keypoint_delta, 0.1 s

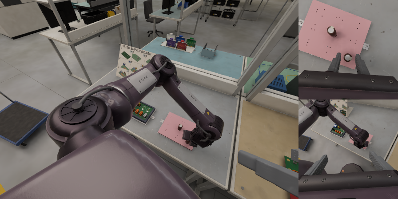R 208 211 57, -23 74 64, 97 22 9, 110. L 235 663 291, 11 91 39, 96 0 -27, 37. Base. Camera 743, 0 75 66, 100 0 0

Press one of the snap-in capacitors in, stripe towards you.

R500500500500500500500500500 L499519500 B500500500
